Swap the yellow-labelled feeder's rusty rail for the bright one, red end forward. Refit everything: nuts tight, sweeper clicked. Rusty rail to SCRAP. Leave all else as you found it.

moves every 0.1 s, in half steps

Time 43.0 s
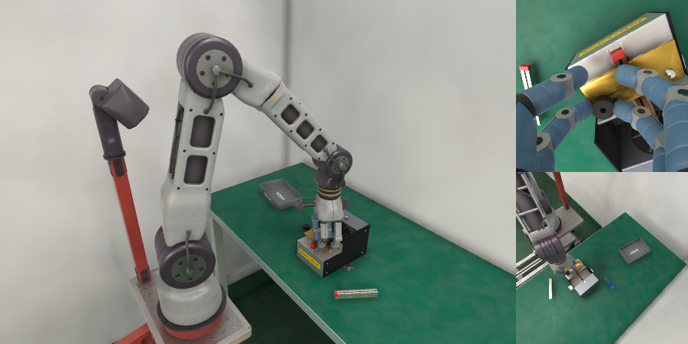C528 R543651435500600500489500599023t518481646i518520647m482518646r482483647e476526410

R500498478m500500501r500499500
R487498473t500499500i500501500m500499500r500497501
R475500479500502500500t500498500i500502500m500496499
R473500521m500492498r500496501
R487502558t500499500m500491498r500498500
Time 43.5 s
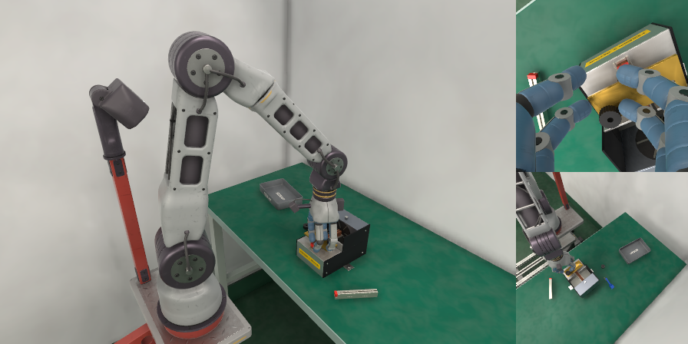C528 R539650435500600500490500599027t518479646i518521647m482522647r482481647e473525409

R507500549r500498500
R528500515m500499499r500497499
R541500507r500504498
R541500507m500501500r500509497
R528500475r500512497
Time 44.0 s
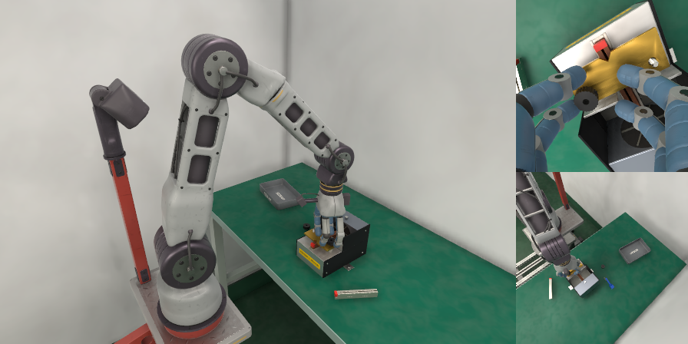C528 R546651439500600500490500600027t518479646i518522647m482520646r482472647e478526412

R514500440r500513497
R492500450r500505499
R475498484r500500501
R461500494r500498501
R460502491m500492498r500498501
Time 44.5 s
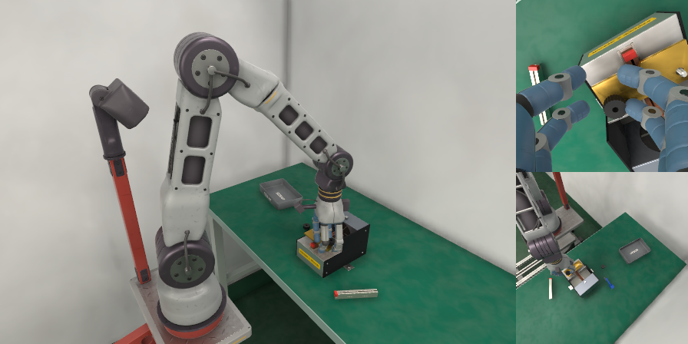C528 R542650431500600500490500599027t518479646i518522647m482530648r482480646e475525409

R469500523m500488498
R484500559m500487497
R508500550m500494499
R528500515m500501500
R541498507m500503501
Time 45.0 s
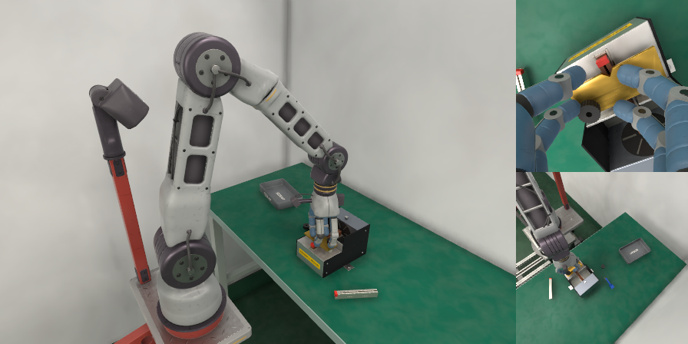C528 R542650438500600499490501600027t518479646i518522647m482519646r482470648e475526411

R540500509r500510498
R529502476r500512497
R514500440r500514497
R492500450r500505499
R473500483r500499501
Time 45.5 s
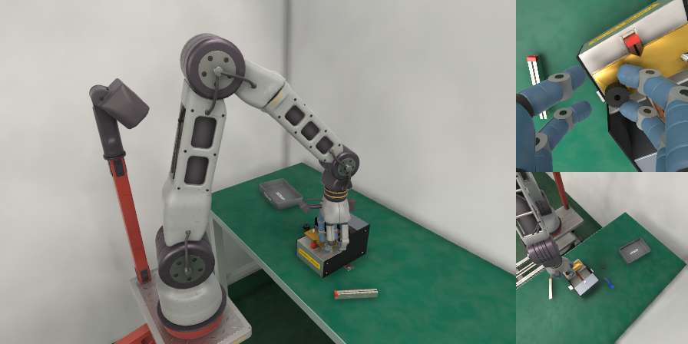C528 R546650432500600501490500599027t518479646i518522647m482526648r482482646e477526410

R459500493
R458500492m500492499
R471500524m500488498
R486500560m500487497r500499500
R508500550m500495499
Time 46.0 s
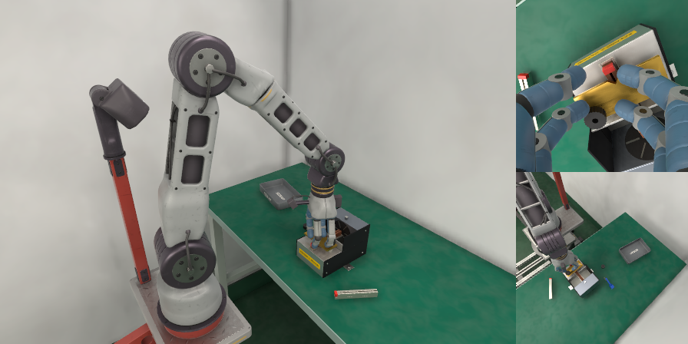C528 R539650438500600500490500599027t518479646i518522647m482519646r482476647e473525410

R528500515m500501500
R542500505r500505499
R540500509r500510498
R529500476r500512497
R514500440r500513497
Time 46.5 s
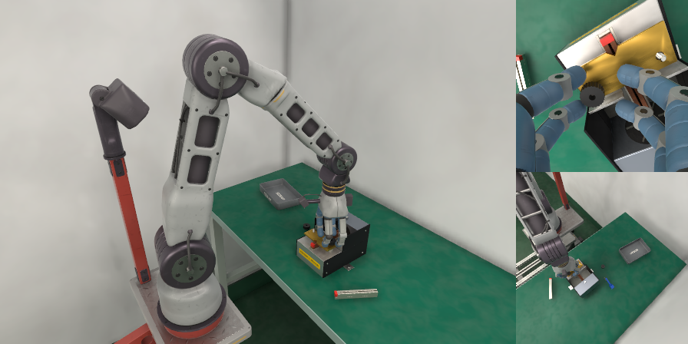C528 R547650435500600500490500599027t518479646i518522647m482521646r482478646e479527412

R492500450r500506499
R474500486r500500501
R461500494r500497501
R459500490m500492499
R469500523m500489498
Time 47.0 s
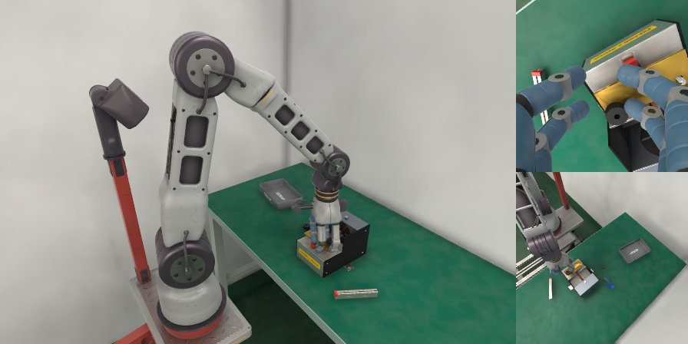C528 R540650431500600500490500599027t518479646i518522647m482528648r482479647e473525409

R486500560m500487497
R508500550m500494498
R528500515m500501500
R541500507r500506499
R540500509r500510498
